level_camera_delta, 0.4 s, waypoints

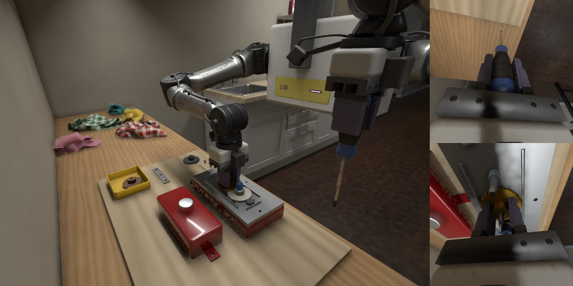R 28 335 520, 0 100 0, 83 0 56, 24. L 206 110 317, 0 100 0, 82 0 57, 29. Base. Camera 427, -1 40 92, 100 3 0

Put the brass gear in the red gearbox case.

R500500500500499500513 L499500500500500500472 B500500500
